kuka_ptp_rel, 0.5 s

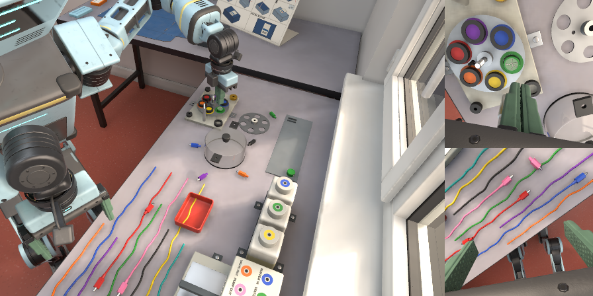R joints 144 10 -88 87 -72 96 -102, 498 9 199, 0 0 -100, 0 -100 0, 110. L joints 91 124 -65 120 103 -76 85, 265 579 89, 0 1 -100, 100 -7 0, 1. Torso joints 254. Base. Camera 858 3 732, -48 49 -73, 67 74 6

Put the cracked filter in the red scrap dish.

R: PTP_REL {A1 0.01, A2 -0.05, A3 0.00, A4 -0.04, A5 0.00, A6 0.01, A7 0.01}
L: PTP_REL {A1 0.30, A2 1.31, A3 -2.07, A4 -1.33, A5 0.23, A6 1.11, A7 -2.31}
L: GRIP(31.5)
